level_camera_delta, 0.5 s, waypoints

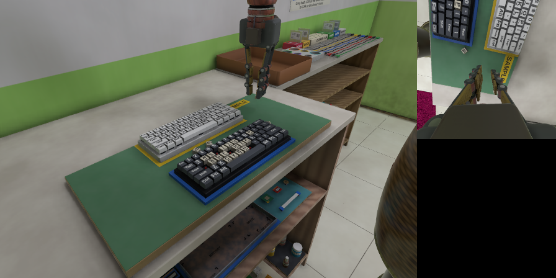R 123 271 671, 0 100 -1, -84 0 54, 22. Camera 364, -2 54 84, 100 3 0

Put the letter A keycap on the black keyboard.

R526519592501488501500
